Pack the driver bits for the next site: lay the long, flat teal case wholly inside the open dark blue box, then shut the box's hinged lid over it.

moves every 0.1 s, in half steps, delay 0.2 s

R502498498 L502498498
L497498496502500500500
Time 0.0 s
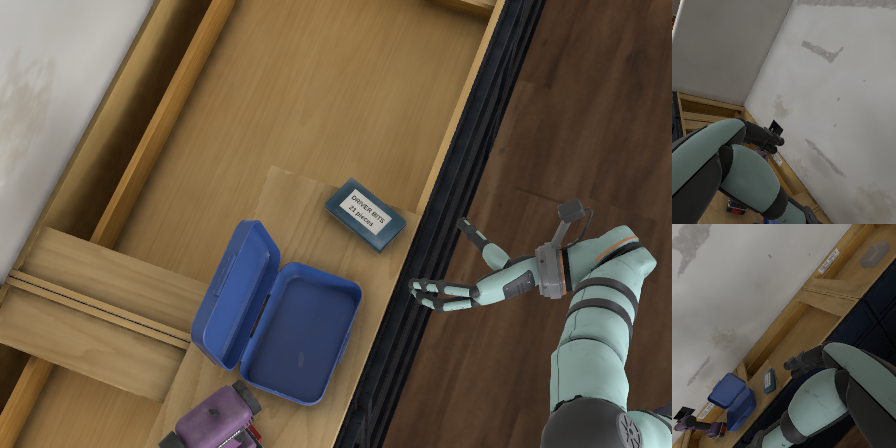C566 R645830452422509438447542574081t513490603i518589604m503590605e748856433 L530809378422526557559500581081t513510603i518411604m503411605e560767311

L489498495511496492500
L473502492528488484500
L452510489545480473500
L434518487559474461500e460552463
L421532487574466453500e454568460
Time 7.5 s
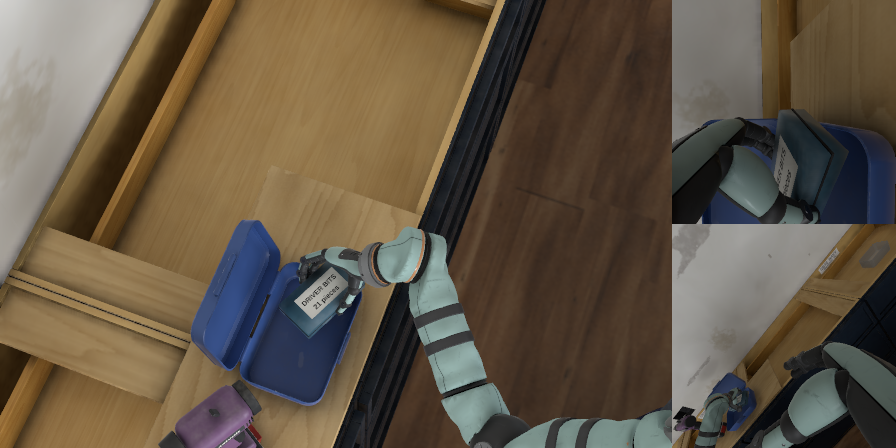C566 R645830452422509438447542574081t513490603i518589604m503590605e748856433 L491903399460580455575500434059t513496605i518425605m503425605e554875336

L477498463500466500500e497490521
L479498465498468500500
L482498470498474500500
L487496478500480500500
hold
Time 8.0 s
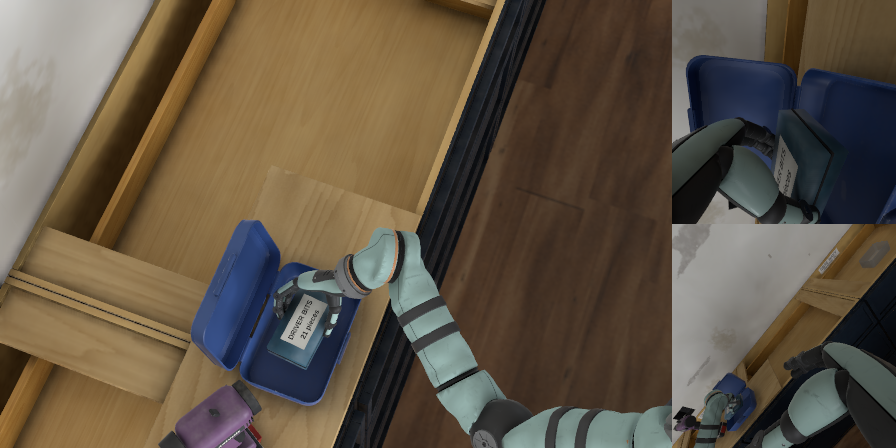C566 R645830452422509438447542574081t513490603i518589604m503590605e748856433 L484904389476580445592500460059t513496605i518425605m503425605e554873340

hold
L502494500500500502500
hold
hold
L504520499
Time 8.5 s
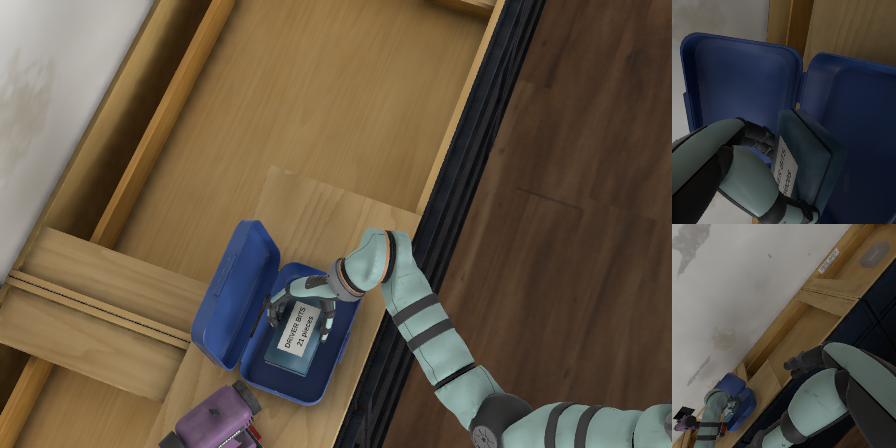C566 R645830452422509438447542574081t513490603i518589604m503590605e748856433 L483904388478580444594500465059t513496605i518425605m503425605e554873341

L504544499
L504548497
L504542499
L502532500
L502520498
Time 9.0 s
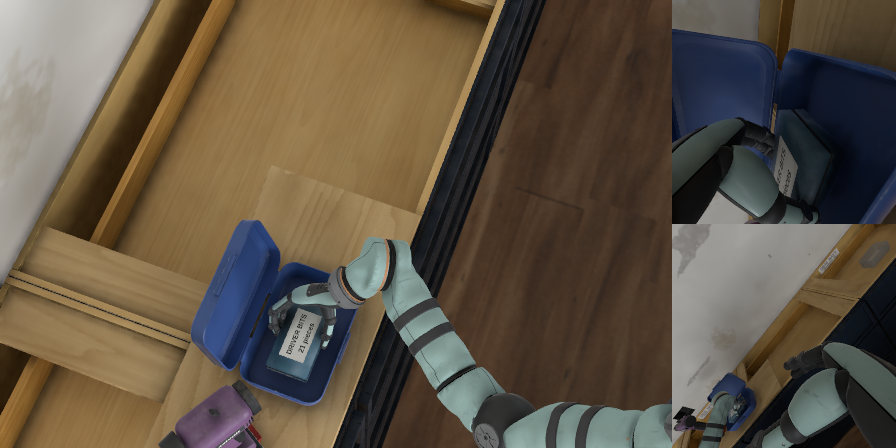C566 R645830452422509438447542574081t513490603i518589604m503590605e748856433 L483915388478580444594500465059t512496605i518425605m503425605e556874342

L504506497
L504498499
hold
hold
Lt502470496i499520498m501512499
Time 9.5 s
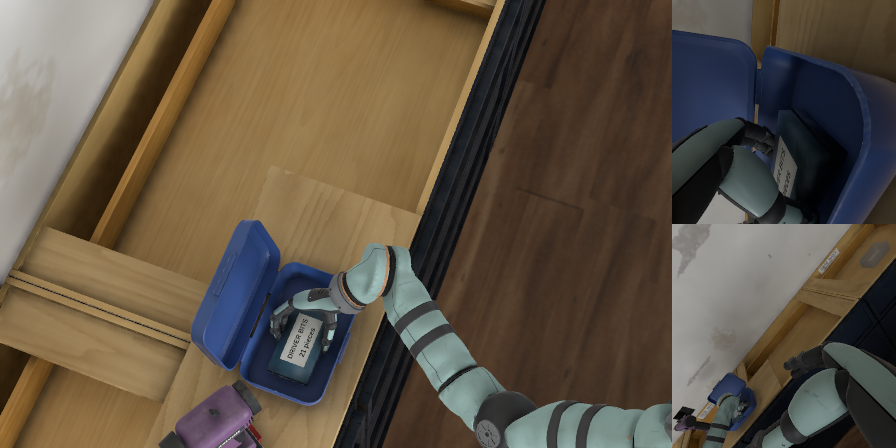C566 R645830452422509438447542574081t513490603i518589604m503590605e748856433 L483918388478580444594501465059t512497605i517425605m504425605e556874342

Lt500490500i500507500m500504500
Lt500501500i500499500m500499500
Lt500501500i500499500m500499500
Lt500501500i500498500m500498500
Lt500501500i500498500m500497500
Lt500505500i500494500m500494500
Lt501508500i500492500m500492500
Lt501506500i500494500m500495500
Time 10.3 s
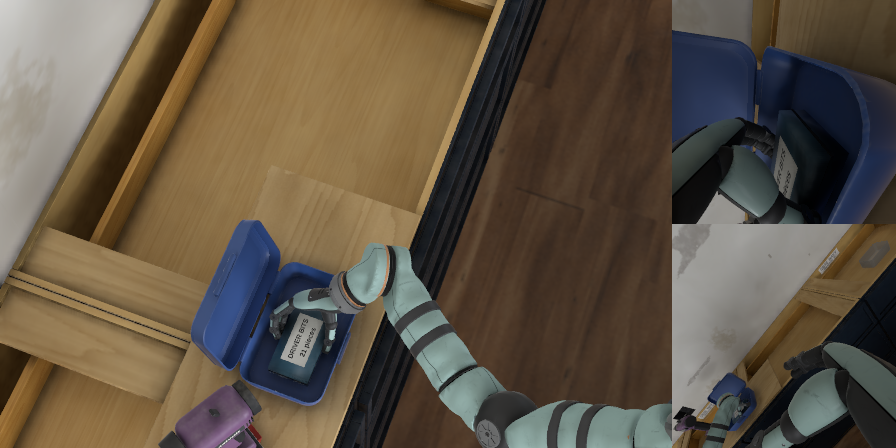C566 R645830452422509438447542574081t513490603i518589604m503590605e748856433 L483918388478580444594501465065t512500604i518423605m503422605e556874342

Lt501502500
L502492498
L502470498
L500442498
L500416498505500503500
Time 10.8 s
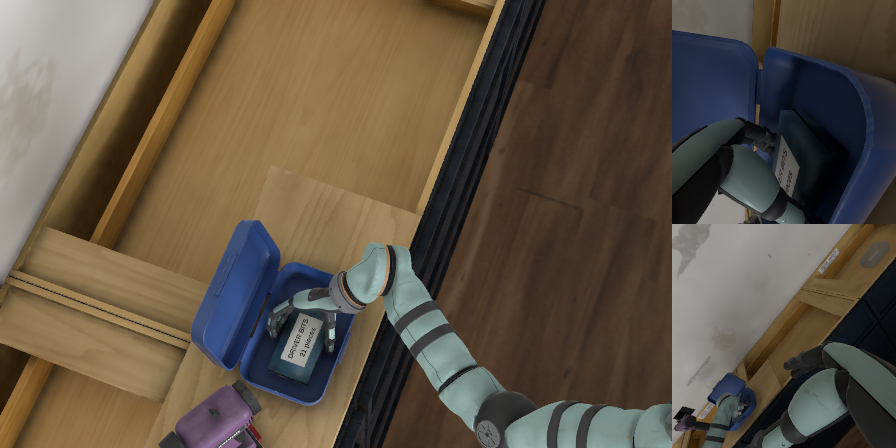C566 R645830452422509438447542574081t513490603i518589604m503590605e748856433 L483917388478580444594500465078t513506604i518416605m503416605e556874342

L498398500507502507500e486490490
L496392501509502509500e483486492
L494392501512500510500e486484500
L487394506514500510500e483478506
L475398510514502512500
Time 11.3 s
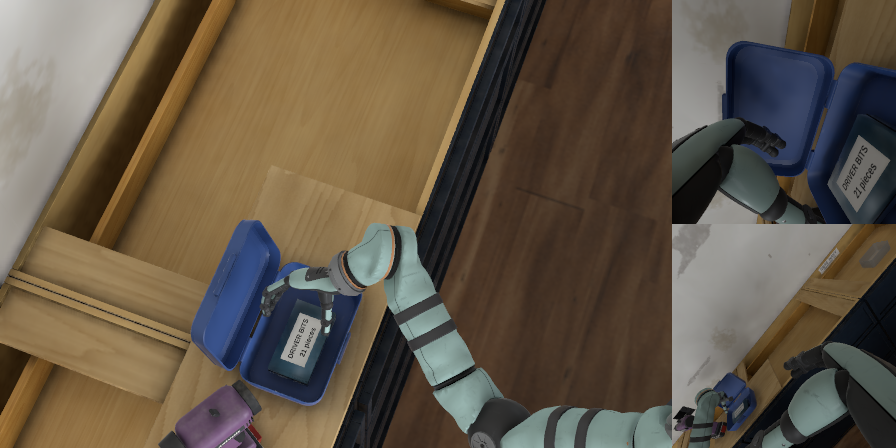C566 R645830452422509438447542574081t513490603i518589604m503590605e748856433 L482889389473583451593509464078t513506604i518416605m503416605e553871339

L454414517516502516500
L431436526519502518500
L416466532518502516500
L412492533518504516500
L425518527516504514500
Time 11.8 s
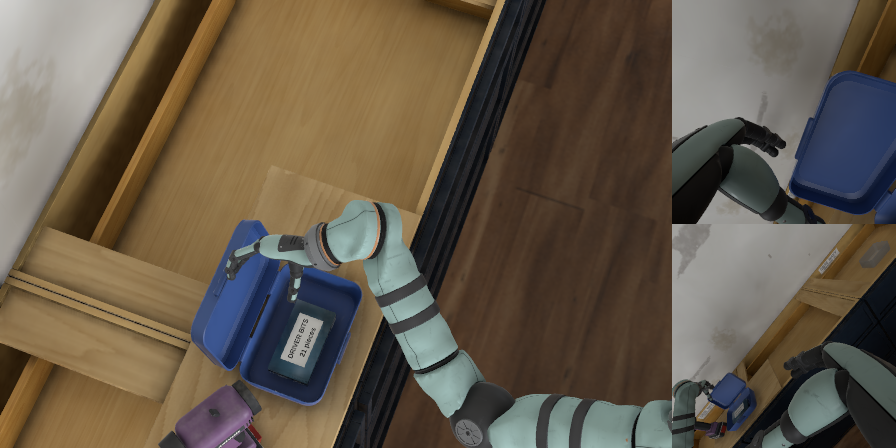C566 R645830452422509438447542574081t513490603i518589604m503590605e748856433 L469870394462585463590525465078t513506604i518416605m503416605e547863342

L448540517514504512500
L475554508511502509500
L496562499507502505500
L505560495505502505500
L508550497
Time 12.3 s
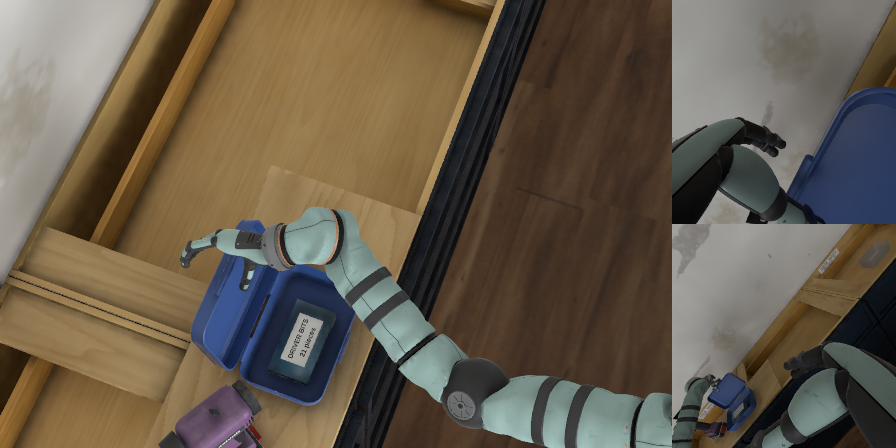C566 R645830452422509438447542574081t513490603i518589604m503590605e748856433 L454882400453584474587538468078t513506604i518416605m503416605e544855347

L506528497
L504506497
hold
hold
L525490490502500502500t500497500i500503500m500503500
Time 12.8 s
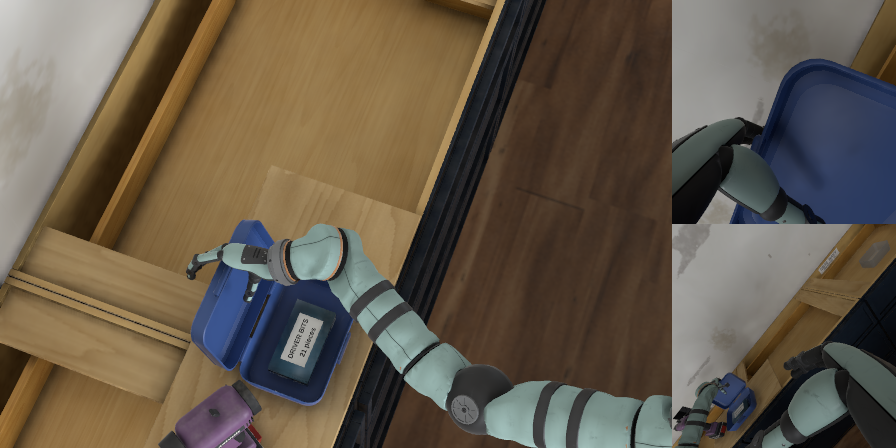C566 R645830452422509438447542574081t513490603i518589604m503590605e748856433 L454889400452584476586540468078t513506604i518416605m503416605e545858347

L546484483503500504500t500495500i500505500m500505500
L553484478503500506500t500495500i500505500m500505500e511538448
L557484476503500508500t500496500i501500500m500505500e513536448
L561488475505500507500t500493501i500505501m500502500
L563492475507502509500t500483501i500512501m500504500
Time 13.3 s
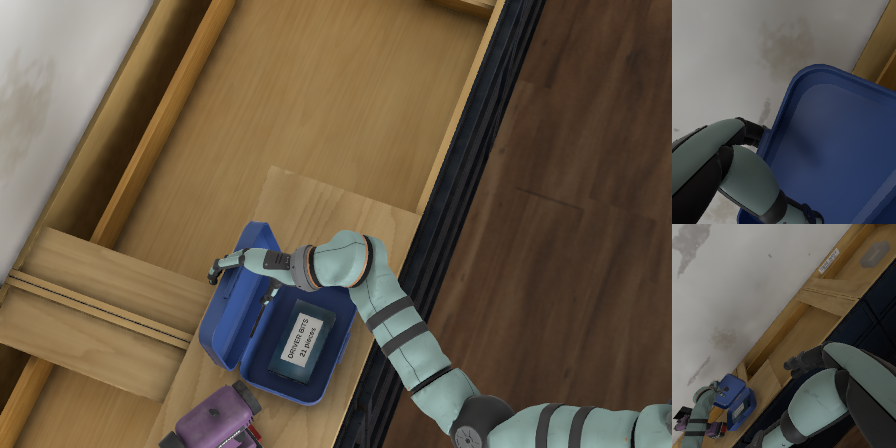C566 R645830452422509438447542574081t513490603i518589604m503590605e748856433 L465886396448582478584544468068t513501605i518419605m503421605e548866335

L565496475512504510500t501476500i499517501m500506500
L565500475514504512500t501480498i499515499m500508499
L559516476516506512500t500511499i500494499m500498500
L551532477518508512500
L544544480520510511500t499519500
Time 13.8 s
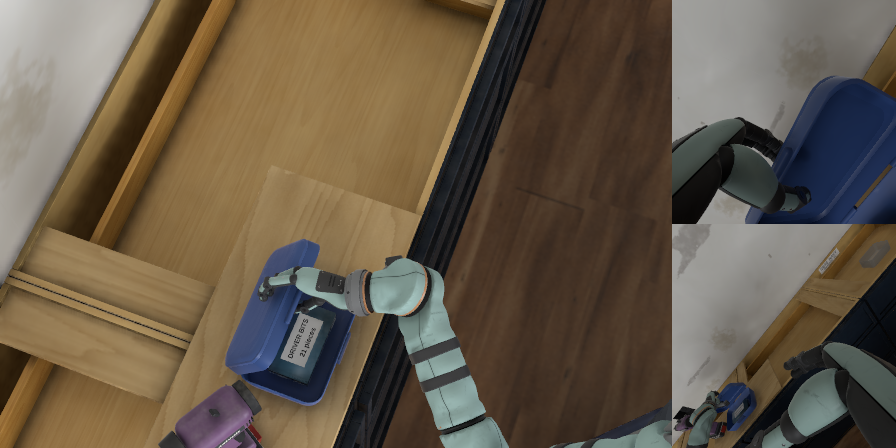C566 R645830452422509438447542574081t513490603i518589604m503590605e748856433 L481887390439579490577556471036t514480605i517435606m503428605e556878319

L534546483518510510500m500498500e525514450
L529544488513510506500e519508461
L527538488508506503500i500499500e520508473
L527528488506504499500
L527520488504504499500
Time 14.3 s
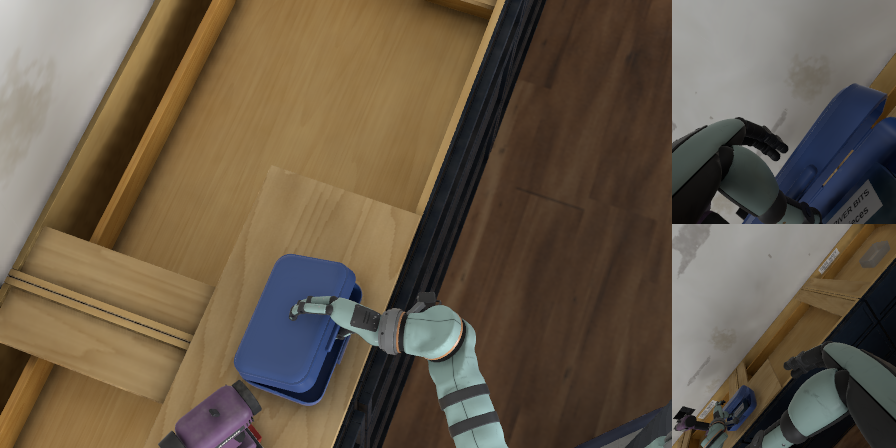C566 R645830452422509438447542574081t513490603i518589604m503590605e748856433 L491899386433574506571566473063t513499605i518423605m503423605e563882307

L527516488504502497500
L527514488502502498500
L527514488502502498500
L527516488501502496500
L521516491502502498500
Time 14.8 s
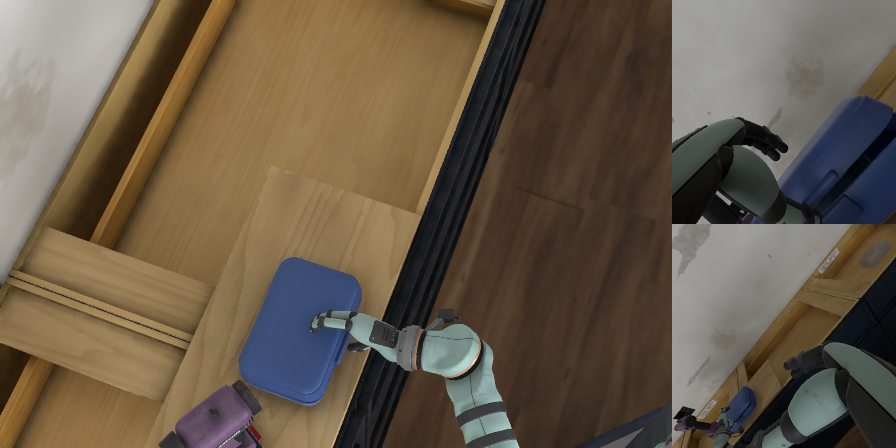C566 R645830452422509438447542574081t513490603i518589604m503590605e748856433 L497904384435575510571565473064t513499605i518423605m503423605e567884303

L515518494502502498500
L510518497
L504518497
L501522496
L499524496i501504501
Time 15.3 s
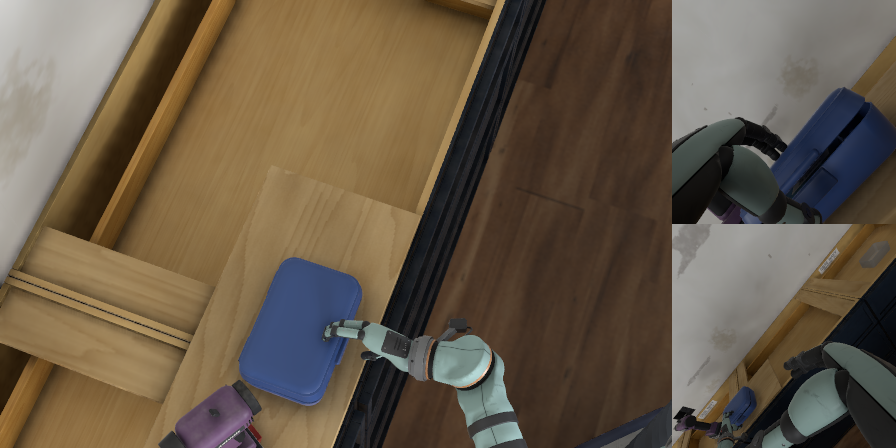C566 R645830452422509438447542574081t513490603i518589604m503590605e748856433 L501909382436576512572564473066t513499605i517420605m503421605e571885300

L498522498i501507501m500506501
Li501510502m501509501
Li501512502m501511501
Li501514502m501513501
Li501515502m501514501
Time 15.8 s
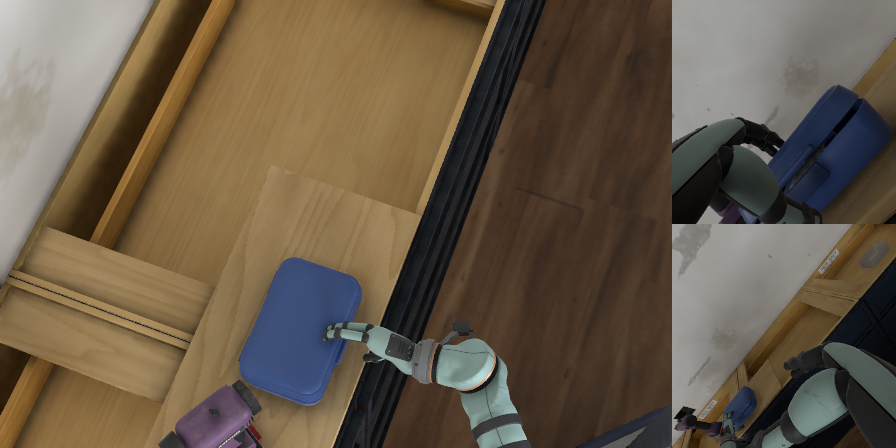C566 R646830452422509438447542574081t513490603i518589604m503590605e748856433 L502910382434574512570566474071t512499605i517415604m503415604e572886301

L494522499i500516502m501515501
L494526499i500517502m501516501e494498501
L494530499e494498503
L494532499i500517502m501516501e499500504
Li500518501m501517500e499502504
L492530499i500520501m501519500
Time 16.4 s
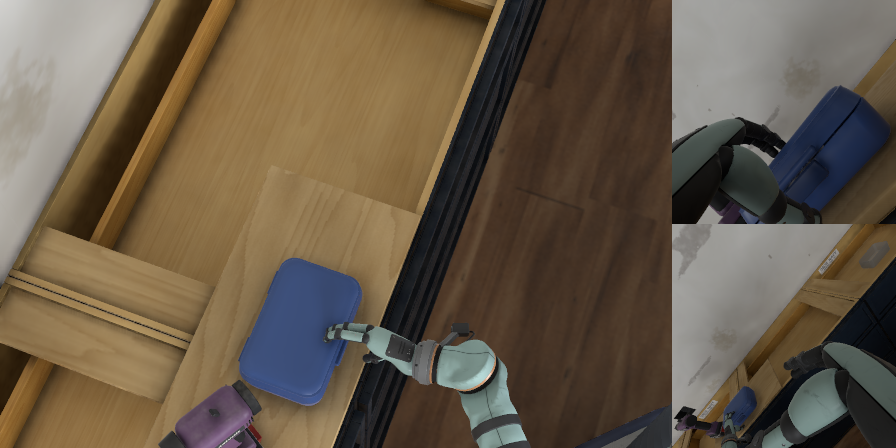C566 R646830452422509438447542574081t513490603i518589604m503590605e748856433 L502911382433573512569567474070t512499605i518417604m503417605e572886301

Li500521501m501521500
Li501523501m501522500
L494526499t500505500i501518503m501517501
L496502499492498487500t500510499i501513504m501511502
L500472498488496484500t500511499i500511504m501509503
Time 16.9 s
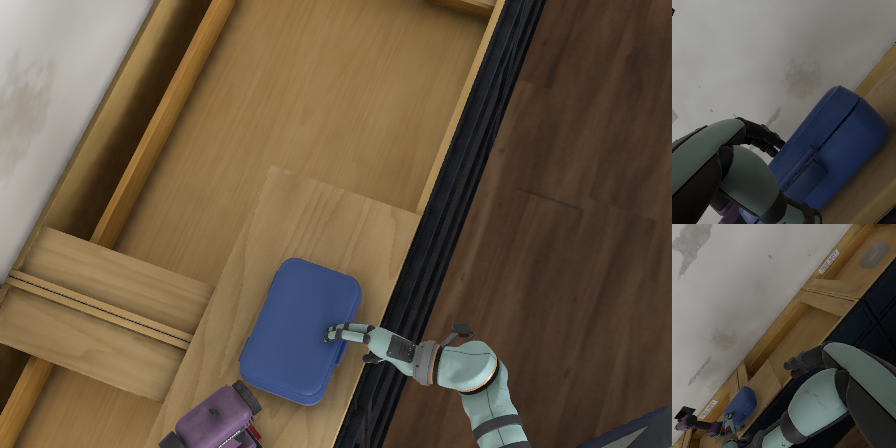C566 R646830451422509438447542574081t513490603i518589604m503590605e748856433 L502911382433573513569568474070t512499605i518417604m503416605e572886301

L510440497484494484500i500508503m501505502e493496505
L523416491482492486500i500502500m500495500e494498513
L537404487482490486500i500489498m500488499e502508526
L544404486480488489500i500485497m499488498e508516543
L538422486482490490500i500485496m499491498
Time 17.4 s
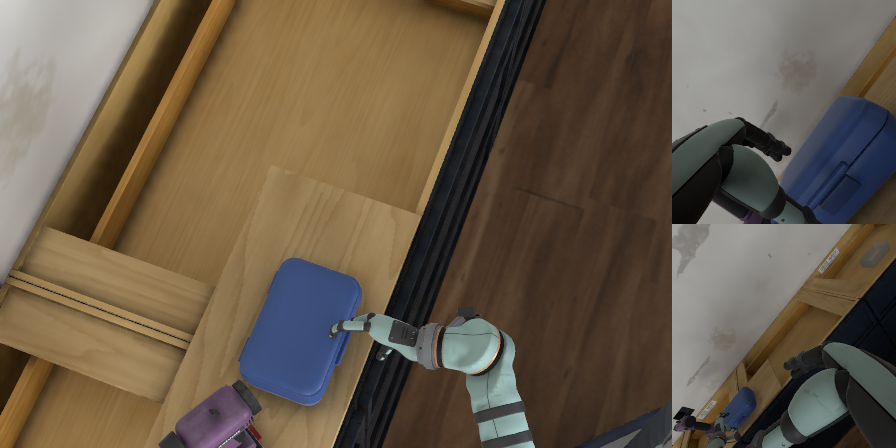C566 R644830452422509438447542574081t513490603i518589604m503590605e748856433 L505898381441581500577556471073t512510603i518427608m504422607e571886302

L527444490487494492500
L513470494
L504490497498498498500
hold
hold
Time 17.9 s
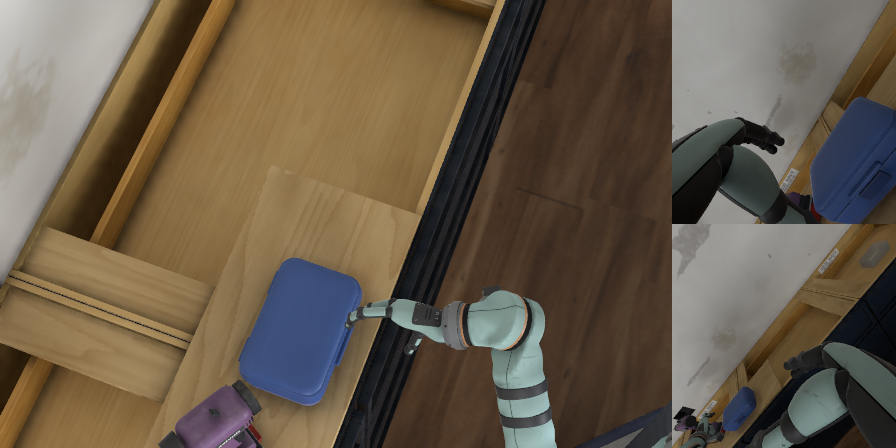C566 R645830452422509438447542574081t513490603i518589604m503590605e748856433 L513883378448584487583547469081t512511603i518411604m503411605e573889312

hold
hold
hold
L500498498
hold
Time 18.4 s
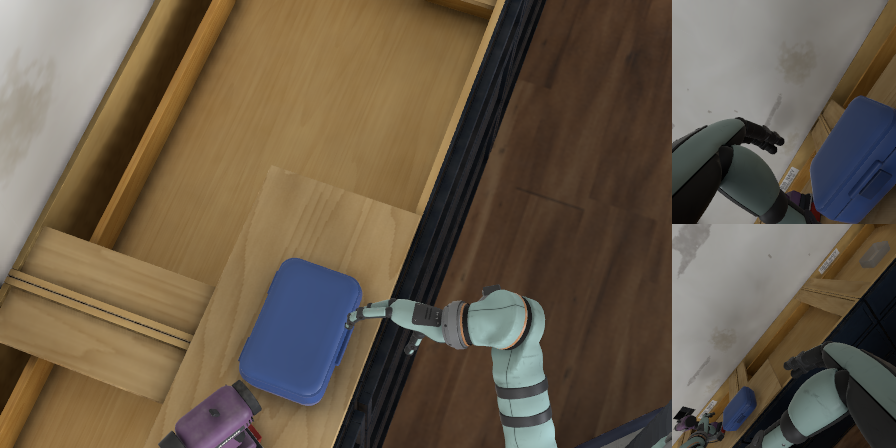C566 R645830452422509438447542574081t513490603i518589604m503590605e748856433 L513883378448584487583547469081t512511603i518411604m503410605e573889312

hold
hold
hold
hold
hold
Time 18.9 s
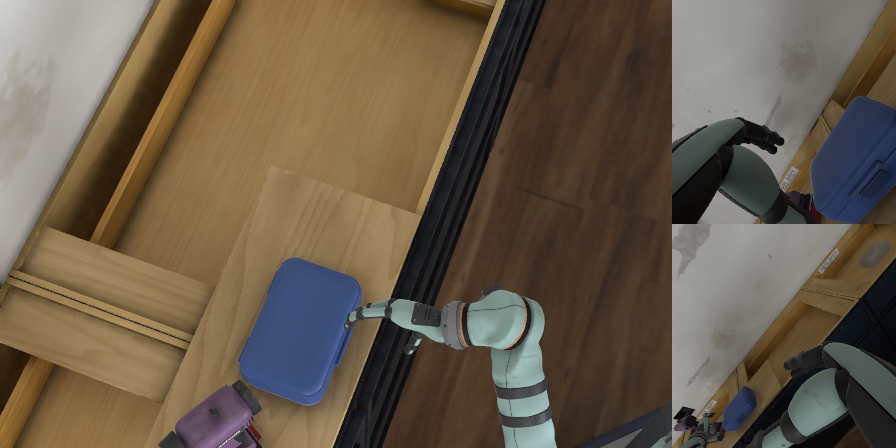C566 R645830452422509438447542574081t513490603i518589604m503590605e748856433 L513883378448584487583547469081t512511603i518411604m503410605e573889312

hold
hold
hold
hold
hold
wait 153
done
